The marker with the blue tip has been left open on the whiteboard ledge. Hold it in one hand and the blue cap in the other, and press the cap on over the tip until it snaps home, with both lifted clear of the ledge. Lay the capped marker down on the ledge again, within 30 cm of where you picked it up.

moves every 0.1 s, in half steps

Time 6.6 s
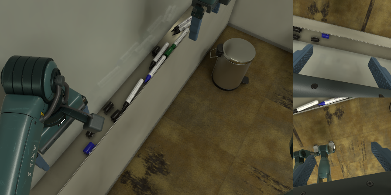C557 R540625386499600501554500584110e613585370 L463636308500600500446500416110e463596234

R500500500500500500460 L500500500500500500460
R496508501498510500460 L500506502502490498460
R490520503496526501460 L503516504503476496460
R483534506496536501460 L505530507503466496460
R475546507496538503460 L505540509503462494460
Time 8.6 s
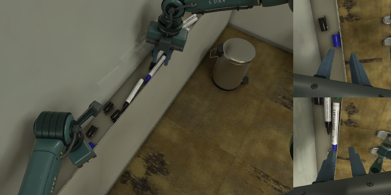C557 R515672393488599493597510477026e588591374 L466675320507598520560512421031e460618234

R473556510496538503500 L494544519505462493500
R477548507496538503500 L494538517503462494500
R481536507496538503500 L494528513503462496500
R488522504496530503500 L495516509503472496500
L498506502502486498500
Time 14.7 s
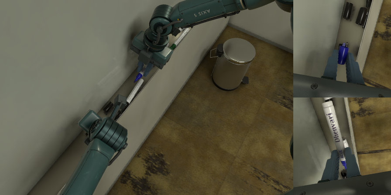C557 R501677387477597499582519446013e576585370 L470681338472584547572551453016e464620242

R469492468505500507500 L517494540520500532500
R467492468503500506500e489498495 L517492540520500532500e523506535
R469494468503500506500e492506499 L517492540522500531500e525510537
R469496466503500506500e492506499 L517492540523500533500
R469494464505500507500e490502497 L519494540521500534500
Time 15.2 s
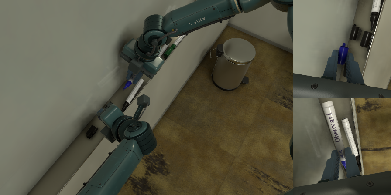C557 R492675377471596503581526447013e572584368 L475679350449559562551579467016e470623251

R471496466505500507500e488504498 L519494538520500532500e538506545
R476498473505500507500e490504499 L516494532520500532500e544476555
R483500480503498506500e494502499 L511492525520498530500e552450558
R490498489e498500498 L504492512513498519500e540460539
R497500496500500502500 L501496504e519482518
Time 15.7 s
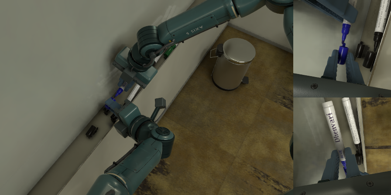C557 R487675371466594506580532449013e570584367 L479677357437533570529594481016e482618263

L498500498500500500500
R500500500
hold
hold
R500500498 L500498502
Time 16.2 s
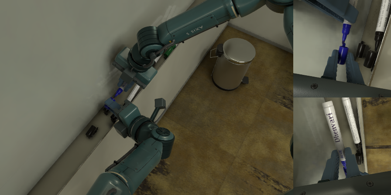C557 R487675371465594506579533449013e570584367 L479677357437533570529594482016e482617263

R499502496502500500500e498502498 L501498504
R497502494e498506500 L503498508
R495500491e498508502 L505498509
R493500491e496508503 L508498511
R494500489e496508503 L508500511
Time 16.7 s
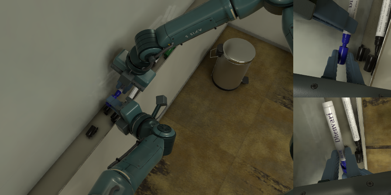C557 R486675369466594507579533449013e569585368 L480676359437533570529594481016e483617265

R495500491e496506501 L507502509
R495500493 L505500507
R493500491498500500500 L505500507
R493498491 L505500509
R495500493498500500500 L505500509500502500500
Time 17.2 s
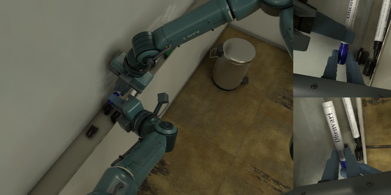C557 R485675367466594507579532448013e568586367 L481677361436533570529594482016e485618266

R494498489496498503500 L510500511
R494498485 L510500511502506500500
R491498481 L512500513
R489498479494496503500 L514500516502506498500
R489498477493496505500 L517498518
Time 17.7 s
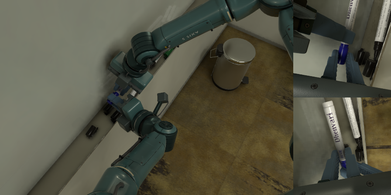C557 R484676367466594507579532448013e568586367 L481677361436533570529594482016e485619266

L517498518502508498500
L516498516
hold
hold
R493496481494496503500 L514498512502506498500
R496496484496496503500 L511498507500504498500
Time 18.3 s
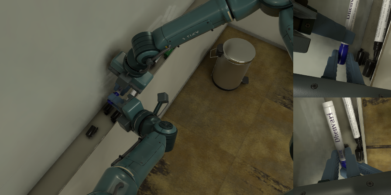C557 R484676367466594507579533448013e568586367 L481677361437533570528594482016e485619266

R499496490498498502500 L506498503500502500500
R501498496500500500500 L504500499500500500500
R502500500 L502502498
R502498502 L498502498
L498500498
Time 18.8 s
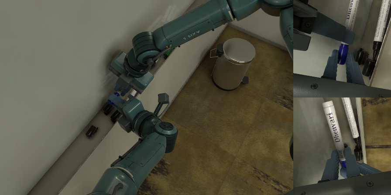C557 R485675367466594506579532449013e568586367 L481676361437533571529594482016e484618266

hold
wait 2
R500500502 L498502500500498500526
R500500500
L500502500
L504498497
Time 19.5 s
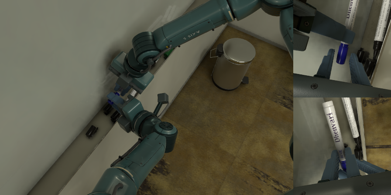C557 R485675367466594507579533448013e568585367 L481677361437533570529594482035e485619266

L513492488
R500500502 L521486475
R505500509500500502500 L526478456
R510500517501500504500 L527470442
R516506526503500506500 L516464435
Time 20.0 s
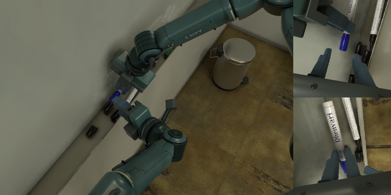C557 R486675369465593507579534448013e570586368 L486672352437533570529594482042e481614263

R518514532503500506500 L502462437e472456471
R521524534503500506500 L487468449
R520528530503500504500 L483478466
R513524522503500504500 L487490481
R508518515503500504500
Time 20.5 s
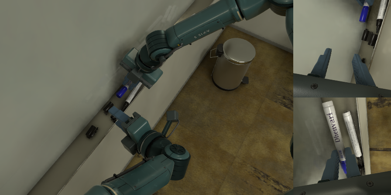C557 R490680376460591509577539449013e574588371 L485665341437533570529594482042e475606256

R505510509501500504500e511512507
hold
R500500500
hold
hold
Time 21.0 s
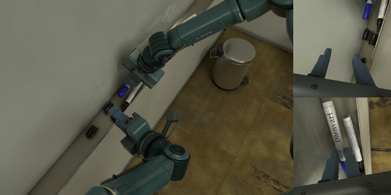C557 R491682377459591509576540449013e576590372 L485665341437533570529594482042e475606256

R496508501
R492516501
R488522502 L500500500
R488524502
R490522501
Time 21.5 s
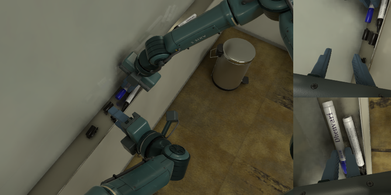C557 R488687378459591509577540449013e572592371 L485665341437533570529594482042e475606256

R492516503
R494510503
R496506501
R498504500
hold
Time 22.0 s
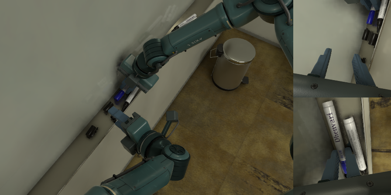C557 R487689378459591509577540449013e570594371 L485665341437533570529594482042e475606256

hold
hold
R500498500500500500510
R500498502500500500505
hold
R500500500
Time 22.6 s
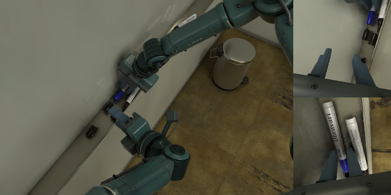C557 R487689378459591509577540450018e570594371 L485665341437533570529594482042e475606256

R500496500
R502494498
R506488499
R510482499
R514470496
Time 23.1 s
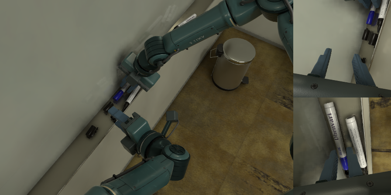C557 R488687378459591509576540449018e572592371 L485665341437533570529594482042e475606256

R519458493
R531442490
R542430484
R552422479
R553426475
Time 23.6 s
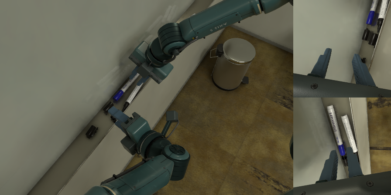C557 R498670375459591510576540450018e585583371 L485665341437533570529594482042e475606256

R534454481
R513486494
R502502500498500498500
hold
hold
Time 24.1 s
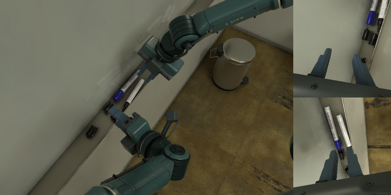C557 R502665373459591509577539449018e592581370 L485665341437533570529594482042e475606256

hold
hold
hold
hold
hold
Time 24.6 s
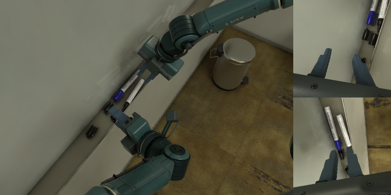C557 R502665373459591509577539449018e592581370 L485665341437533570529594482042e475606256

hold
hold
hold
hold
hold
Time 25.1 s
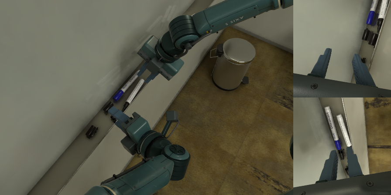C557 R502665373459591509577539449018e592581370 L485665341437533570529594482042e475606256

done
